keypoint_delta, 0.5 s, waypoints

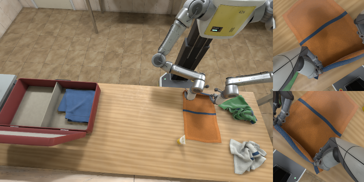R 467 1071 533, 4 72 70, -5 70 -72, 0, tips 17 40 135, 25 53 135, 9 56 135, -11 52 131. L 660 1066 494, 4 72 69, 5 -70 72, 0, tips 17 -44 134, 26 -56 136, 9 -60 137, -11 -51 132. Base. Camera 1117, 1 89 45, 100 -1 0

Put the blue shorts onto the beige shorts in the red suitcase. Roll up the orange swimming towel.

R498516486502481514503484516t507545476i493475487m497486493r500501500 L499521481501481515501484518t506458476i493525486m497517492 B500500500
